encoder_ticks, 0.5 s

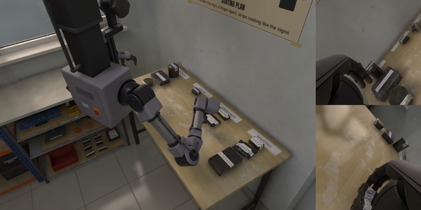R joints -5 41 121 62 -75 -47, 426 -330 61, 16 -8 -98, 43 90 0, 57, tips 15 13 125, 24 85 126, 5 85 126, -11 41 65, -27 38 59. L joints 8 44 131 53 -72 -8, 499 310 225, 31 -3 -95, -75 61 -26, 58, tips 15 -10 125, 24 -83 125, 5 -83 125, -11 -40 66, -27 -37 60. Torso joints 390. Base. Camera -483 -772 1075, 57 50 -66, 60 -80 -9
1993,2512,3419,2758,1194,1511,57,15,13,125,24,85,126,5,85,126,-11,41,65,-27,38,59,2136,2550,3536,2655,1231,1952,58,15,-10,125,24,-83,125,5,-83,125,-11,-40,66,-27,-37,60,390,0,0,2048

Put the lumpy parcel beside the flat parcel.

1992,2459,3372,2726,1191,1456,42,15,15,125,24,83,126,5,83,125,-11,41,65,-27,38,59,2136,2549,3536,2654,1231,1952,58,15,-10,125,24,-83,125,5,-83,125,-11,-40,65,-27,-37,60,390,0,0,2048
